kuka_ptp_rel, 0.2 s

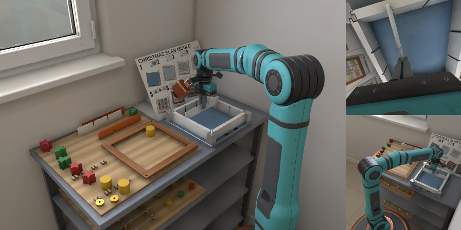R joints 49 1 108 0 71 -115, 448 -450 76, 0 0 -100, -92 40 0, 3. Camera 114 743 753, 32 -80 -51, -93 -38 1

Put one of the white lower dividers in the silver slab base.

PTP_REL {A1 -0.05, A2 0.10, A3 0.33, A4 0.00, A5 -0.44, A6 0.05}
GRIP(0.0)
